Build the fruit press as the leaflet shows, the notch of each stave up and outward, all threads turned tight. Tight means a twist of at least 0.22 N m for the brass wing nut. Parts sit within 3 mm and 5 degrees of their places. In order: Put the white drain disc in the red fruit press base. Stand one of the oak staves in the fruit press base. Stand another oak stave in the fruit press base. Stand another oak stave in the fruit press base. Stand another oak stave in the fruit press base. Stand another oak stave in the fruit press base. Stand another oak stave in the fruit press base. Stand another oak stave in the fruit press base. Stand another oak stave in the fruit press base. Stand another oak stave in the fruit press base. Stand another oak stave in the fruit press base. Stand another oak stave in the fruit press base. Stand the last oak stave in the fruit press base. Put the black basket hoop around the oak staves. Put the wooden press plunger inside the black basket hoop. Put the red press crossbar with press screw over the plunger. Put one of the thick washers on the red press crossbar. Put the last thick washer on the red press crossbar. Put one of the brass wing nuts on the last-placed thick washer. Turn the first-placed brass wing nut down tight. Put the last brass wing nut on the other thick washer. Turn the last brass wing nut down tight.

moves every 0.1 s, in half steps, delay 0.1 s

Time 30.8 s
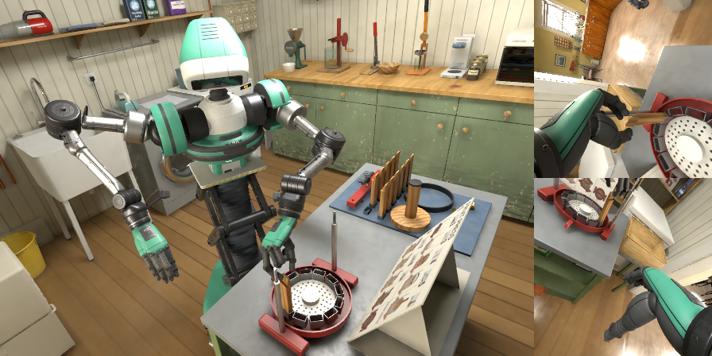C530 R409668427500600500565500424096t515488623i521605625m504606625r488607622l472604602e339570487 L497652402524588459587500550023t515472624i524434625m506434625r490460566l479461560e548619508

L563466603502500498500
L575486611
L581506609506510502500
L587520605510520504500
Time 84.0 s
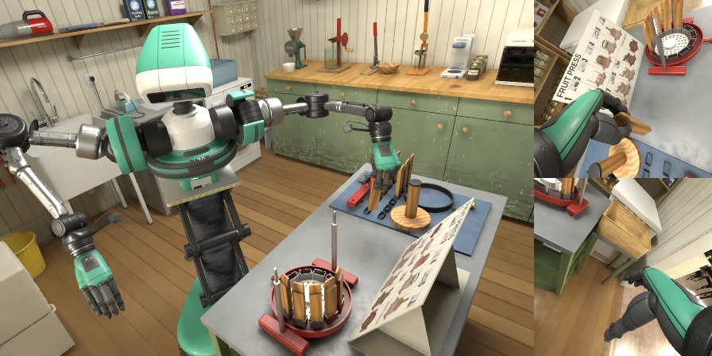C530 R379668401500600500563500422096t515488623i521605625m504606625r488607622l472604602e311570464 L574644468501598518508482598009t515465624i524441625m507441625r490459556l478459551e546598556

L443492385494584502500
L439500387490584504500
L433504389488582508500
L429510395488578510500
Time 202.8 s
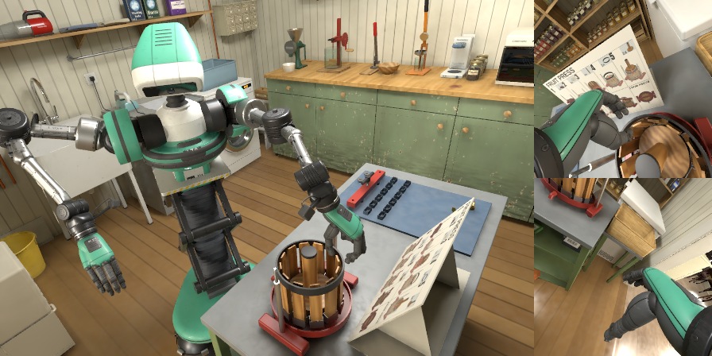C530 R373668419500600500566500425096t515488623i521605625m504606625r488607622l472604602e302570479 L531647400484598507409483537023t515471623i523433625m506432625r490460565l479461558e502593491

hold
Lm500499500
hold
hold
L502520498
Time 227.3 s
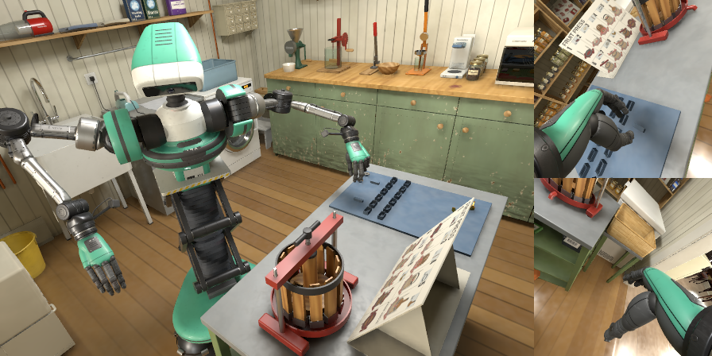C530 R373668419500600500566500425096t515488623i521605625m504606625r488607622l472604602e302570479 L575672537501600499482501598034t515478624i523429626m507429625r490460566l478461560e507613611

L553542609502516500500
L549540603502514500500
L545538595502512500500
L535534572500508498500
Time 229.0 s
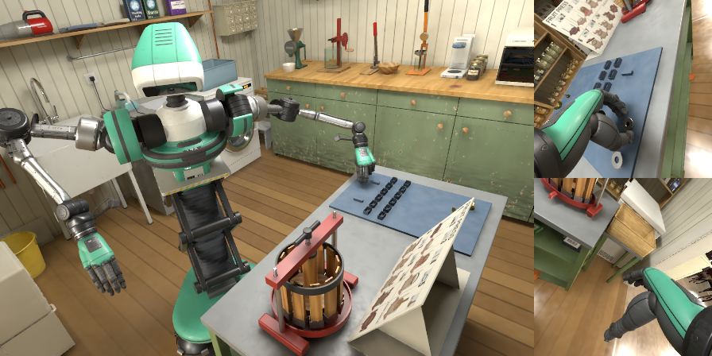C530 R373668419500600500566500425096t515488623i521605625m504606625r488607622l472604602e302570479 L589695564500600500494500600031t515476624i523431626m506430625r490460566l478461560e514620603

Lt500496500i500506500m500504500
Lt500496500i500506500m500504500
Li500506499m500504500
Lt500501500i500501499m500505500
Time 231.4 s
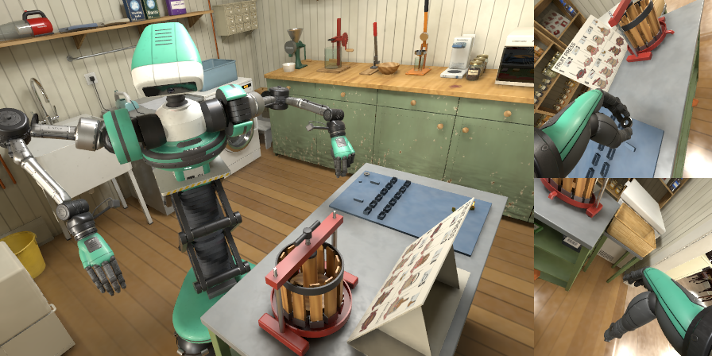C530 R373668419500600500566500425096t515488623i521605625m504606625r488607622l472604602e302570479 L552656518501600501486499599017t515471624i524438626m506440624r490457556l478458551e508607612

L435450397500492502500t502488497m500503499e557482453
L435452395500492502500t501490498i499509497m500502500e565480441
L437454393500492500500e569478425
L439458391500492500500
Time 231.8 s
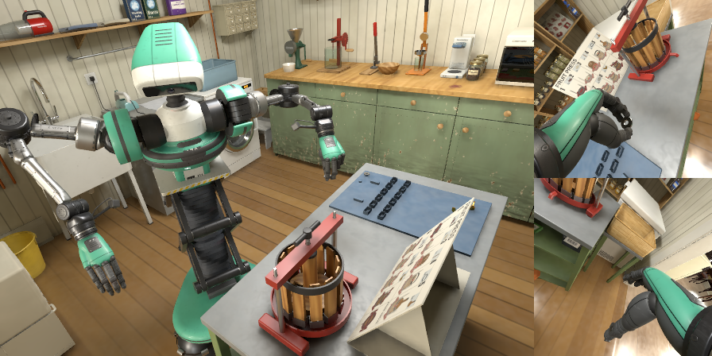C530 R373668419500600500566500425096t515488623i521605625m504606625r488607622l472604602e302570479 L537646495500600501481499598017t514471624i524438626m506439625r490457556l478458551e522602600

L441460389498492500500
L441462387498492500500t503489497i498508498
L441464385500492500500
L443466385500494500500
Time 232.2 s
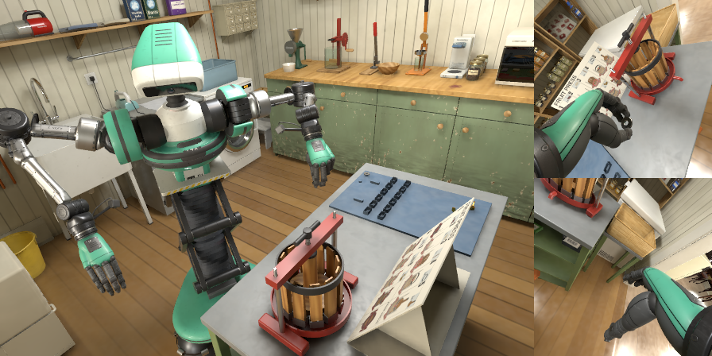C530 R373668419500600500566500425096t515488623i521605625m504606625r488607622l472604602e302570479 L524638472500600501475499597017t514471624i524438626m506439625r490457556l478458551e535595575

L445468385498494500500t502489497i498509497e522460368
L445468385498494500500t502488496i498510496m500503498
L445470383498494500500t502486496i498511496m500504498
L447474381498496500500t502485496
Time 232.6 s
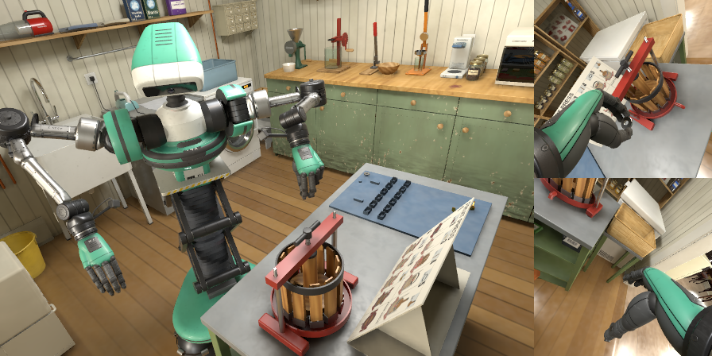C530 R373668419500600500566500425096t515488623i521605625m504606625r488607622l472604602e302570479 L512631447500600501471499596017t515471624i523438625m506440624r490457556l478458551e537588546

L451476379498496498500e466472372
L453480379e455474379
L457482379e445482385
L460486376e435494389
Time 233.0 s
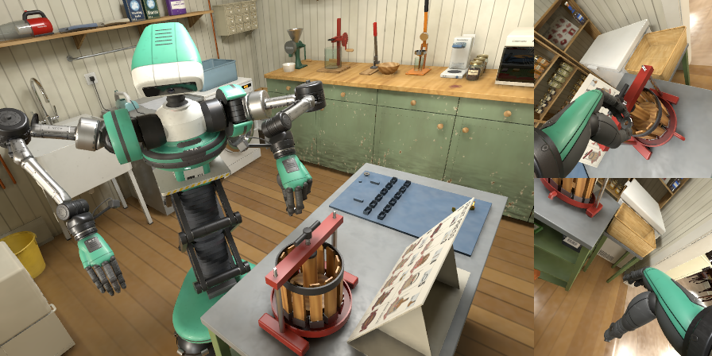C530 R373668419500600500566500425096t515488623i521605625m504606625r488607622l472604602e302570479 L501627421500600501469499595017t514471624i523438625m506440624r490457556l478458551e527583519

L462492374e423500393
L466496374e409504397
L471498382e399508407
L475500398
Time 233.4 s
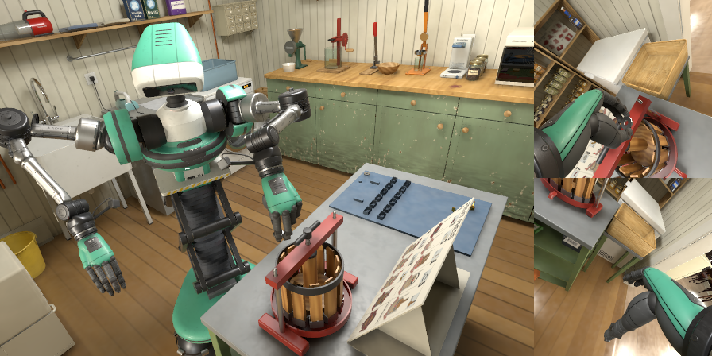C530 R373668419500600500566500425096t515488623i521605625m504606625r488607622l472604602e302570479 L494625397500600501469499595017t514471624i523438625m506440624r490457556l478458551e514583501

L485512440
L498520480
L508518500t502488497i499510497m500502500
L508510502t501490497i499509497m500501500
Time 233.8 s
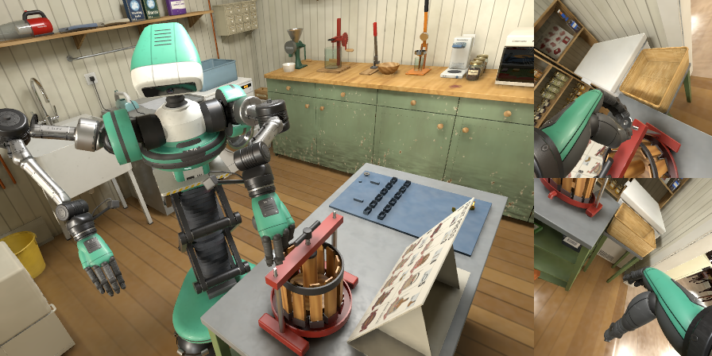C530 R373668419500600500566500425096t515488623i521605625m504606625r488607622l472604602e302570479 L490628383500600501469499595017t514471624i523438625m506440624r490457556l478458551e499586490

hold
Lt502490498
hold
hold
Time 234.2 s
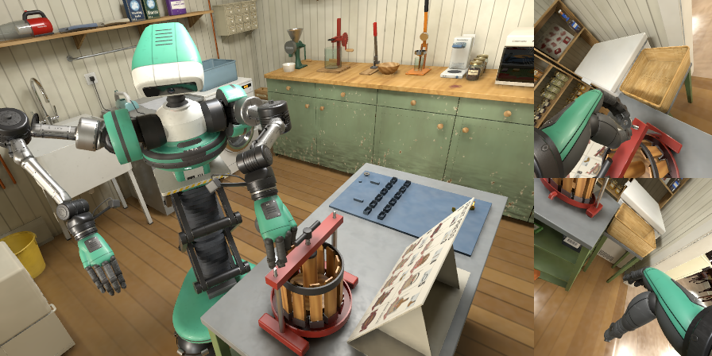C530 R373668419500600500566500425096t515488623i521605625m504606625r488607622l472604602e302570479 L490629383500600500469500595018t514471624i524439625m506439625r490457556l478458551e499586490

hold
hold
hold
hold
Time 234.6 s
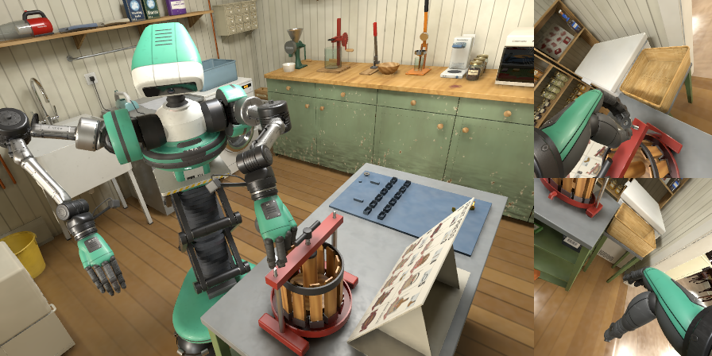C530 R373668419500600500566500425096t515488623i521605625m504606625r488607622l472604602e302570479 L490629383500600500469500595018t514472624i524439625m506439625r490457556l478458551e499586490

L502510502
L504518504
L502524502
L500522500
L498518500
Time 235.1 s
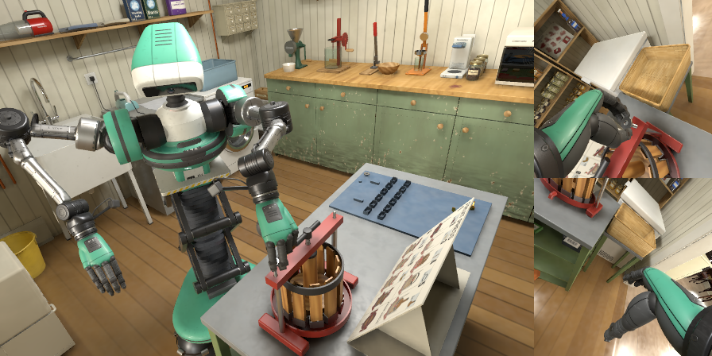C530 R373668419500600500566500425096t515488623i521605625m504606625r488607622l472604602e302570479 L491632384500600500469500595018t514472624i524439625m506439625r490457556l478458551e500588491

L500512502
L500508502
L502506500
L502504500
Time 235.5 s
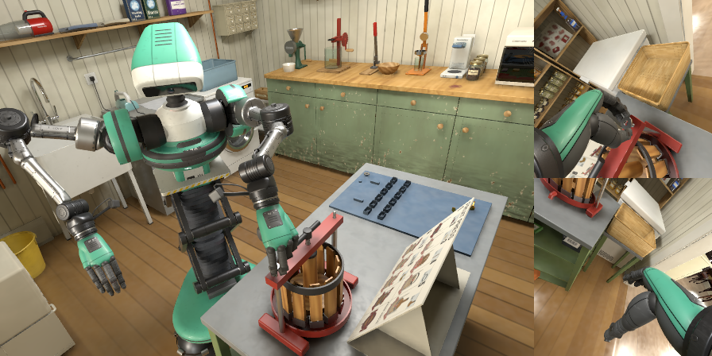C530 R373668419500600500566500425096t515488623i521605625m504606625r488607622l472604602e302570479 L491636384500600500469500595018t514472624i524439625m506439625r490457556l478458551e501589491

L500504500
L500506500
L500506500
hold
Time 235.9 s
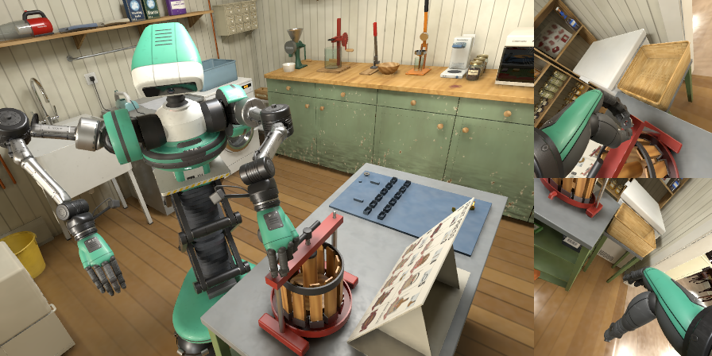C530 R373668419500600500566500425096t515488623i521605625m504606625r488607622l472604602e302570479 L491637384500600500469500595018t514472624i524439625m506439625r490457556l478458551e501590491

L500500500
hold
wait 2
L498508500
L498516498t503492498i499506498m500501500
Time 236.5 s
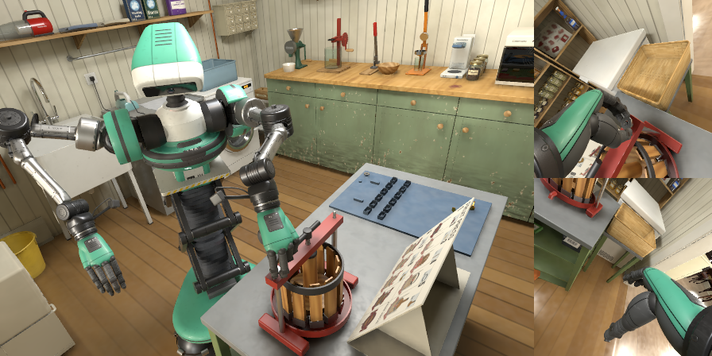C530 R373668419500600500566500425096t515488623i521605625m504606625r488607622l472604602e302570479 L491638384500600500469500595018t514472624i524439625m506439625r490457556l478458551e501590491

L498514498t501497500i500502500
Lt500501500i500499500m500499500
Lt500501500i500498500m500498500
Lt500501500i500498500m500497500
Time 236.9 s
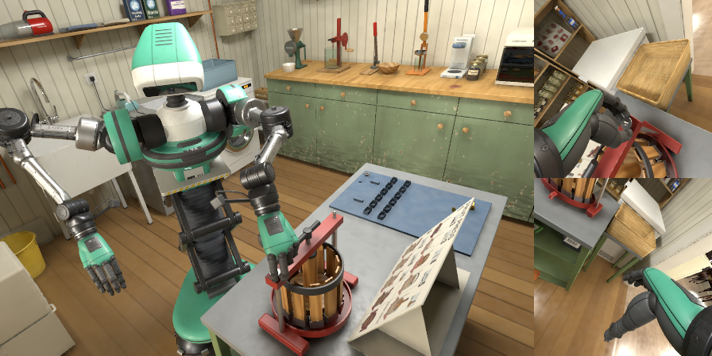C530 R373668419500600500566500425096t515488623i521605625m504606625r488607622l472604602e302570479 L491640383500600500469500595020t514473625i524438626m506439625r490457556l478458551e501591490

Lt500502500i500497500m500497500
Lt501505500i500493500m500493500r500501501l500501501
Li500491500m500493500r500501502
Lt501502500i500492500r500502506l501502505
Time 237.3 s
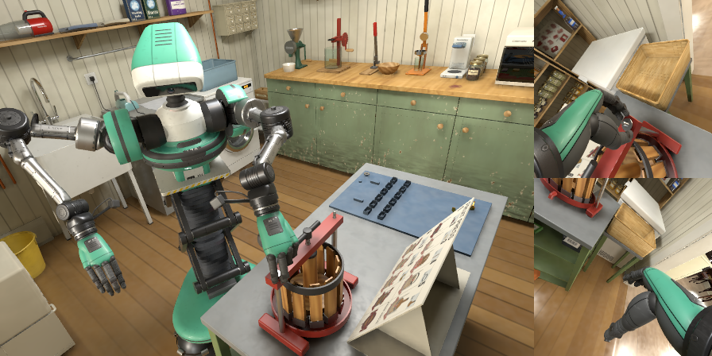C530 R373668419500600500566500425096t515488623i521605625m504606625r488607622l472604602e302570479 L491640383500600500469500595029t514477625i524433625m506433625r490458556l478459551e501591490

Li500496500m500497500r500501504l501501504
Li499500500
Li500502500r500502503l501501503
L500494500r500502503
L500470500r500501503l500501503
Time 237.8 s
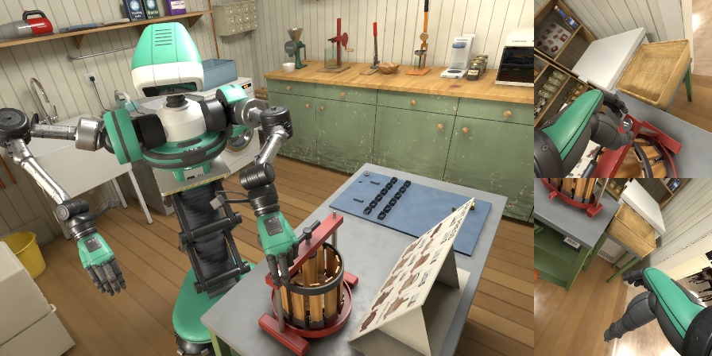C530 R373668419500600500566500425096t515488623i521605625m504606625r488607622l472604602e302570479 L491640383500600500469500595034t515478625i523428625m506429625r491460563l479461557e501591490

L502446504
L512444524r500499501e524466518
L527456548r500499501l500499501
L547464575
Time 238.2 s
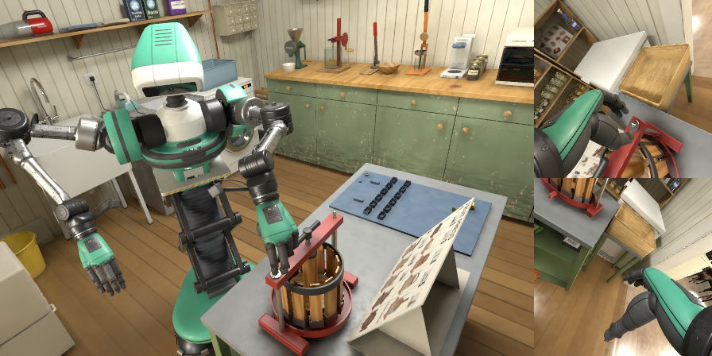C530 R373668419500600500566500425096t515488623i521605625m504606625r488607622l472604602e302570479 L491631385500600500469500595034t515478625i524429625m506428625r491461565l479462559e502587492

L561468597r499500501
L569470611502500502500e589482597
L569474615504500502500
L565484617
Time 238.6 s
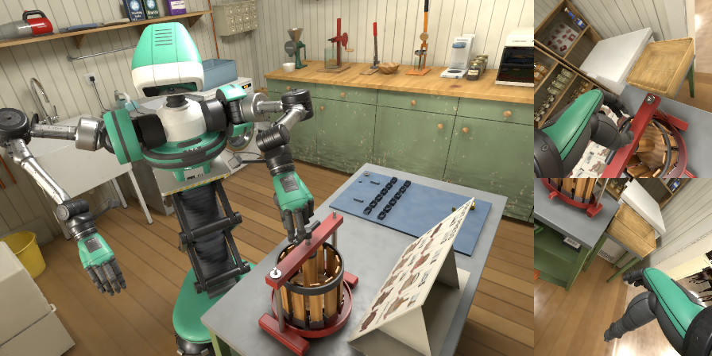C530 R373668419500600500566500425096t515488623i521605625m504606625r488607622l472604602e302570479 L505624407501600500469500595034t515478625i524429625m506428625r490460566l479461560e525582515

L563494619504500502500
L563504619504500502500
L561512621506500502500e539516618
L560520623e525520620
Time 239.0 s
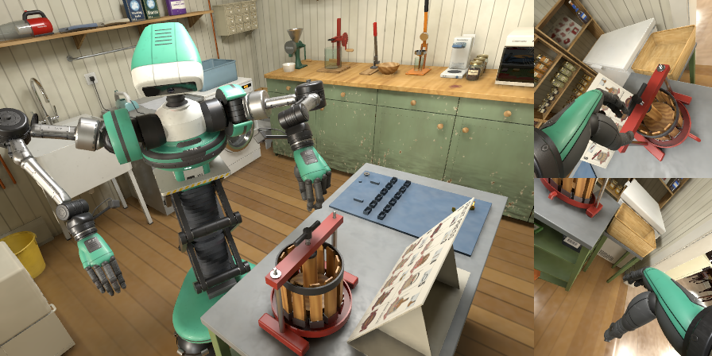C530 R373668419500600500566500425096t515488623i521605625m504606625r488607622l472604602e302570479 L517622429500600501468499595034t515478625i524429625m506428625r490460566l478461560e534585533

L555524621504500502500e515526622
L553530621504502502500
L553534621504502502500
L551538621504500502500
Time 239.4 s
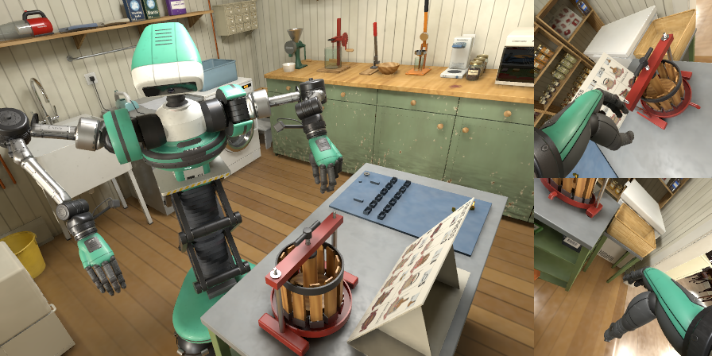C530 R373668419500600500566500425096t515488623i521605625m504606625r488607622l472604602e302570479 L531628458499600504469496595034t515478625i524429625m506428625r490460566l478461560e537592566

L551540621
L551544619
L551544617
L551544617e443530597
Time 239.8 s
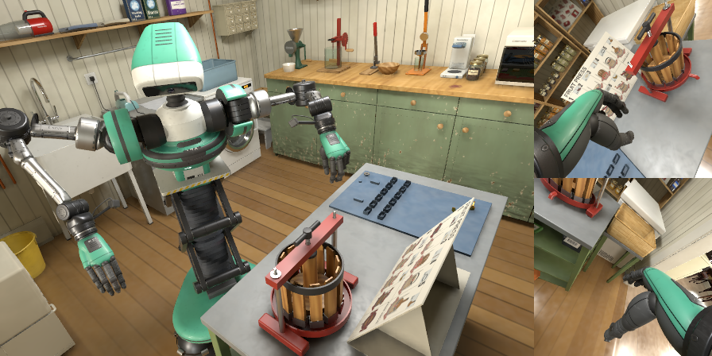C530 R373668419500600500566500425096t515488623i521605625m504606625r488607622l472604602e302570479 L540636480499600505468495595034t515478625i524429625m506428625r490460566l478461560e531597585

L553546615e437532587
L557546613500500500500e437528575
L559546611e437522565
L559548611498500500500e441520553
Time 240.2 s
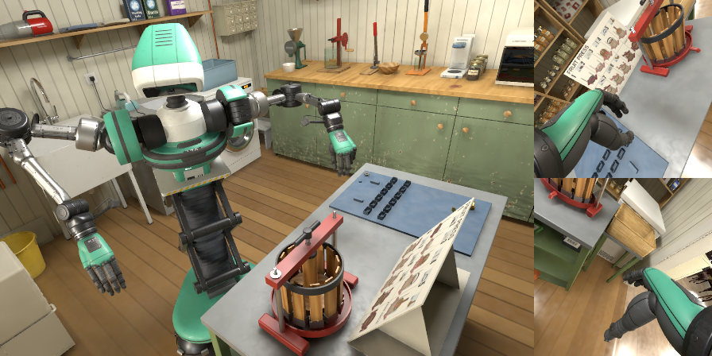C530 R373668419500600500566500425096t515488623i521605625m504606625r488607622l472604602e302570479 L554646508498600505468495595034t515478625i524429625m506428625r490460566l478461560e514605608

L559550611498500498500e447518543
L563550609498500498500e456516529
L565552605e468518518
L567554603498500498500e478520510
